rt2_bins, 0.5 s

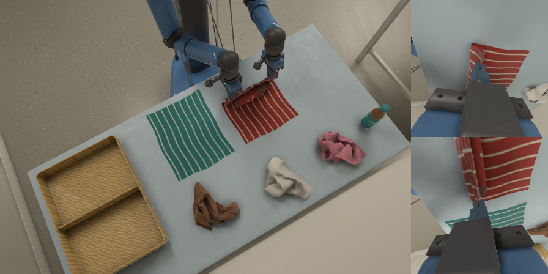R 446 -96 95, 16 0 -99, 99 0 16, 2. L 445 103 96, 15 0 -99, 99 0 15, 2. Base. Camera 934 -429 1318, -29 11 -95, 48 88 -4

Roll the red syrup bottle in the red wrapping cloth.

0 151 128 116 128 160 128 255 151 128 115 128 160 128 255 128 128 128
